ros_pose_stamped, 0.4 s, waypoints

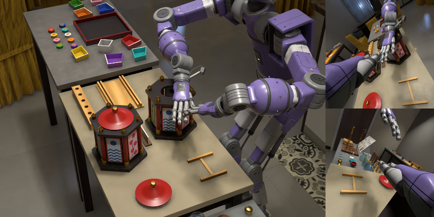R 450 139 89, 5 32 -95, 53 80 30, 29, tips 55 104 75, 26 143 97, 4 153 102, -17 144 98. L 472 377 222, 0 0 -100, -35 94 0, 29, tips 56 -104 74, 27 -143 97, 4 -153 102, -17 -144 98. Base. Camera 1097 1449 1270, -30 -73 -61, -92 40 -2
right_pose: {position: {x: 0.4503, y: 0.1389, z: 0.0892}, orientation: {x: -0.275, y: -0.947, z: -0.163, w: 0.020}}
right_gripper: {position: 0.0294}
right_thumb: {thumb_x: 0.0554, thumb_y: 0.1038, thumb_z: 0.0748}
right_index: {index_x: 0.0262, index_y: 0.1431, index_z: 0.0966}
right_middle: {middle_x: 0.0041, middle_y: 0.1533, middle_z: 0.1016}
right_ring: {ring_x: -0.0174, ring_y: 0.1444, ring_z: 0.0976}
left_pose: {position: {x: 0.4723, y: 0.3769, z: 0.2220}, orientation: {x: 0.176, y: -0.984, z: 0.001, w: 0.001}}
left_gripper: {position: 0.0293}
left_thumb: {thumb_x: 0.0557, thumb_y: -0.1037, thumb_z: 0.0744}
left_index: {index_x: 0.0265, index_y: -0.1431, index_z: 0.0970}
left_middle: {middle_x: 0.0045, middle_y: -0.1529, middle_z: 0.1022}
left_ring: {ring_x: -0.0173, ring_y: -0.1445, ring_z: 0.0977}
base: {forward: 0.0000, left: 0.0000, turn_left: 0.000}

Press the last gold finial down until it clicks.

right_pose: {position: {x: 0.3966, y: 0.1104, z: 0.1136}, orientation: {x: -0.272, y: -0.940, z: -0.205, w: 0.018}}
right_thumb: {thumb_x: 0.0552, thumb_y: 0.1039, thumb_z: 0.0746}
right_middle: {middle_x: 0.0038, middle_y: 0.1530, middle_z: 0.1015}
right_ring: {ring_x: -0.0173, ring_y: 0.1440, ring_z: 0.0978}
left_pose: {position: {x: 0.4720, y: 0.3768, z: 0.2226}, orientation: {x: 0.176, y: -0.984, z: 0.001, w: 0.000}}
left_thumb: {thumb_x: 0.0556, thumb_y: -0.1038, thumb_z: 0.0753}
